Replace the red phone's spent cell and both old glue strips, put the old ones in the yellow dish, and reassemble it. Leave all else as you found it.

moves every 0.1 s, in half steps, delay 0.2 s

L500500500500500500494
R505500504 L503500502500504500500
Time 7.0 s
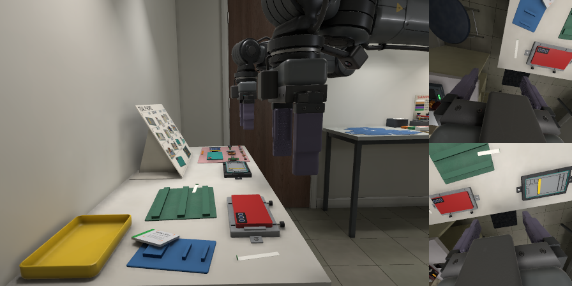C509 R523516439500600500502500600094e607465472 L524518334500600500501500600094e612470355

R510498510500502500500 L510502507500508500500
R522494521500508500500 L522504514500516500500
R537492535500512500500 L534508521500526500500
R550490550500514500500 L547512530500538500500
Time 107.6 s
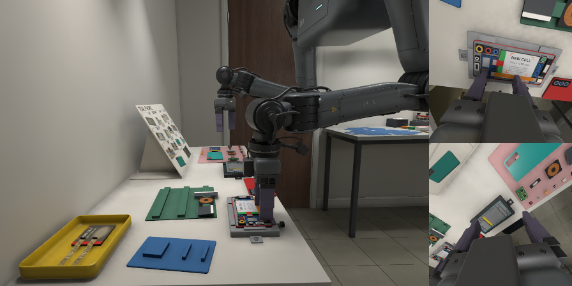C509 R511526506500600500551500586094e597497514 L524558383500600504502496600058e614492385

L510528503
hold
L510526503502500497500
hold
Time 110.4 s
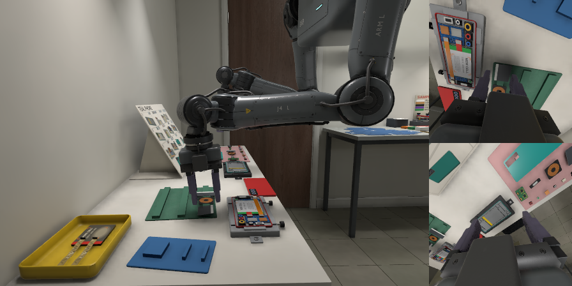C509 R511526506500600501551499586094e597497514 L491556392509600501400509498045e571498378

L500502500500500500500
L500500500
hold
hold
L500508500500502500500
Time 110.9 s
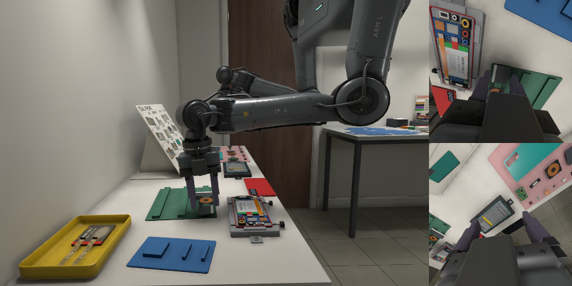C509 R511526506500600500551499586094e597497514 L491558392509600500401509497045e571498379

L500514503
L500516503501502498500
L500514500
L500508500
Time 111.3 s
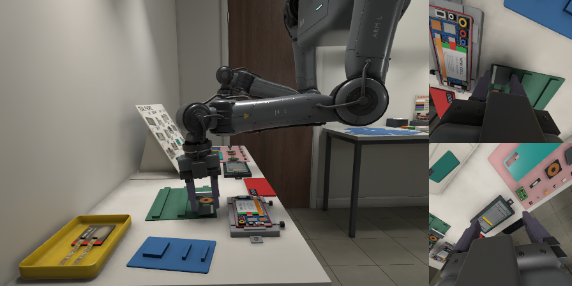C509 R511526506500600500551499586094e597497514 L491560393510599501401510498045e571498381

hold
hold
L498500499500500500489
hold
hold
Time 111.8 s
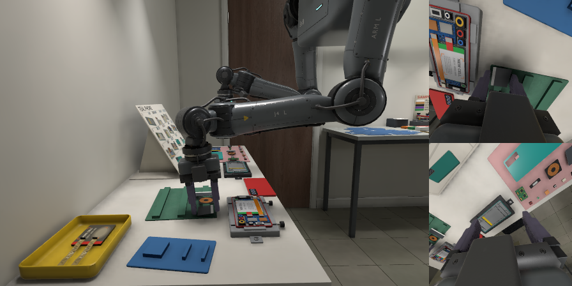C509 R511526506500600500551499586094e597497514 L491561393510599501401510498045e571498381

hold
hold
hold
L500490500
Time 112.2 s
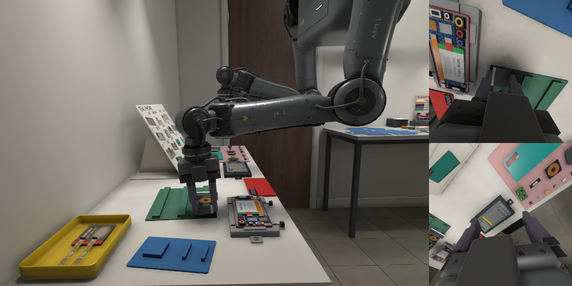C509 R511526506500600500551499586094e597497514 L491562393510599501401510498037e571498381

L501478498
L505468496500508500500
L512464494502520501500
L524472488503538502500
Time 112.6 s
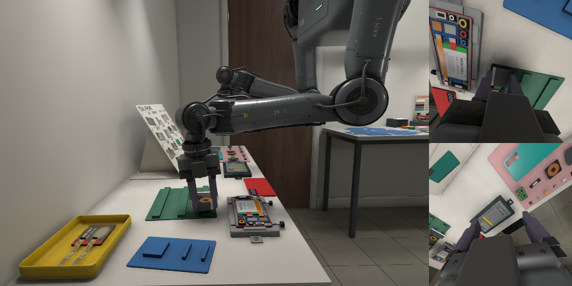C509 R511526506500600500551500586094e597497514 L491557392510600500400510501037e571498378

L533482482505552504500
L540492477505562504500
L544498475505568504500
L544500475505570504500
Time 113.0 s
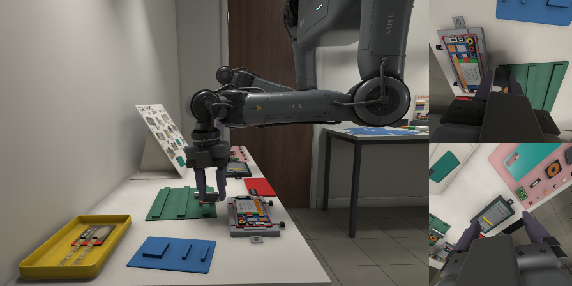C509 R511526506500600500551500586094e597497514 L498552389507600500407507537037e581498374

L544500475504570505500
L542502477504572505500
L545502476502572504500
L542500477502570504500
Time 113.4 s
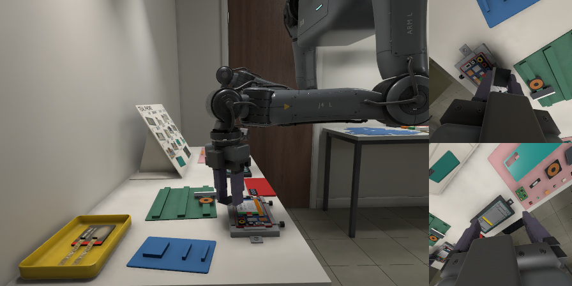C509 R511526506500600500551500586094e597497514 L508553383504600500441502580037e595497376

L541502476502566504500
L536506479500556503500
L528508486499546502500
L517512490499530502500
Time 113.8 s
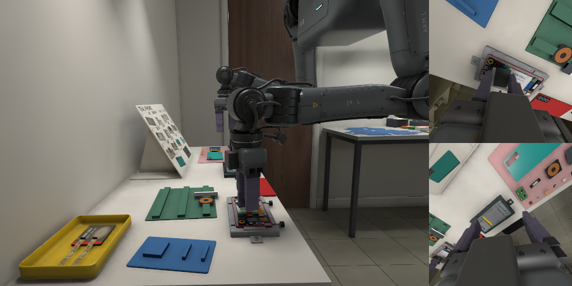C509 R511526506500600500551499586094e597497514 L517553378501600500486500599037e607495380

L509514494500514503500
L503510500502506501500
hold
L498500499
